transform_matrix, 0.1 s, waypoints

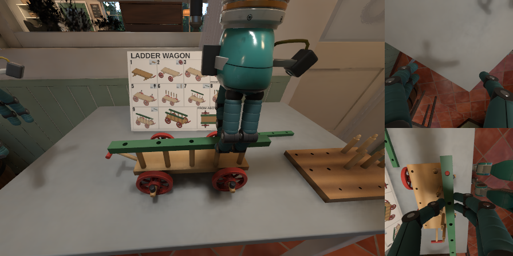R 361 -67 910, 0 2 -100, -100 0 0, 13, tips 0 -15 145, 12 15 146, -12 16 146. L 439 379 881, 1 0 -100, -85 -53 0, 118, tips 0 69 145, 12 -67 147, -12 -67 147. Base. Head -3 36. Camera 196 -4 1050, 81 -4 -58, -5 -100 0
right matrix: -0.002 -1.000 -0.005 0.361 -1.000 0.002 0.023 -0.067 -0.023 0.005 -1.000 0.910; gripper: 0.013; thumb: 0.000 -0.015 0.145; index: 0.012 0.015 0.146; middle: -0.012 0.016 0.146
left matrix: 0.534 -0.846 0.006 0.439 -0.846 -0.534 -0.003 0.379 0.006 -0.003 -1.000 0.881; gripper: 0.118; thumb: 0.000 0.069 0.145; index: 0.012 -0.067 0.147; middle: -0.012 -0.067 0.147
base: 0.000 0.000 0.000
head: -0.051 0.620

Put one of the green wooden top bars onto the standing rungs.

right matrix: -0.002 -1.000 -0.003 0.361 -1.000 0.002 0.025 -0.067 -0.025 0.003 -1.000 0.907; gripper: 0.000; thumb: 0.000 -0.003 0.140; index: 0.012 0.006 0.143; middle: -0.012 0.006 0.143
left matrix: 0.534 -0.846 0.007 0.439 -0.846 -0.534 -0.003 0.378 0.006 -0.004 -1.000 0.881; thumb: 0.000 0.068 0.145
head: -0.053 0.619
